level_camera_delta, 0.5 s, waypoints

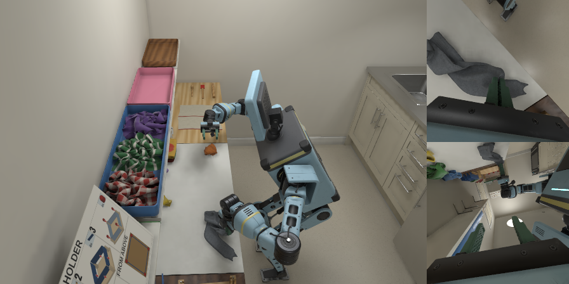R 1 1077 1405, 4 -1 -100, 100 0 4, 60. L 95 1279 915, 1 100 1, 57 0 -82, 3. Base. Camera 1348, 1 62 78, 100 -2 0

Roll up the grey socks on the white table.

R500500500500500500499 L486441517500499500502 B500500500
